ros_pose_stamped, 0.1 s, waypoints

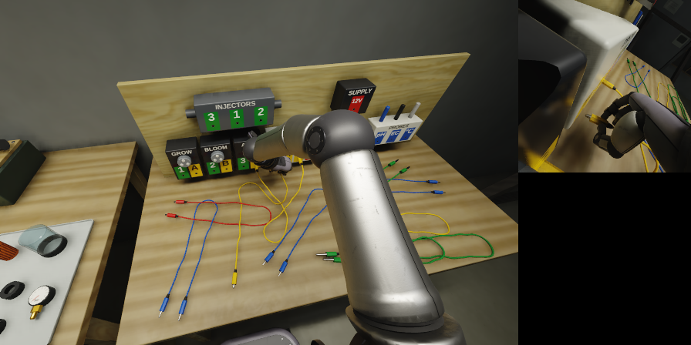R 606 -187 55, 33 4 -94, -7 -100 -6, 1, tips 12 29 90, 16 47 92, 6 38 52, -9 36 47. Base. Head -12 48. Camera 128 -17 601, 66 -14 -74, -21 -98 0
pose: {position: {x: 0.6062, y: -0.1867, z: 0.0550}, orientation: {x: -0.985, y: 0.040, z: -0.165, w: 0.026}}
gripper: {position: 0.0008}
thumb: {thumb_x: 0.0117, thumb_y: 0.0289, thumb_z: 0.0903}
index: {index_x: 0.0157, index_y: 0.0467, index_z: 0.0919}
middle: {middle_x: 0.0056, middle_y: 0.0379, middle_z: 0.0524}
ring: {ring_x: -0.0086, ring_y: 0.0365, ring_z: 0.0468}
base: {forward: 0.0000, left: 0.0000, turn_left: 0.000}
head: {pan: -0.209, tilt: 0.836}

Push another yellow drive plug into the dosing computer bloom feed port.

pose: {position: {x: 0.6101, y: -0.1875, z: 0.0547}, orientation: {x: -0.979, y: 0.075, z: -0.189, w: 0.019}}
gripper: {position: 0.0000}
thumb: {thumb_x: 0.0159, thumb_y: 0.0499, thumb_z: 0.0763}
index: {index_x: 0.0207, index_y: 0.0248, index_z: 0.0729}
middle: {middle_x: 0.0055, middle_y: 0.0379, middle_z: 0.0524}
base: {forward: -0.0001, left: -0.0001, turn_left: -0.001}
head: {pan: -0.197, tilt: 0.833}
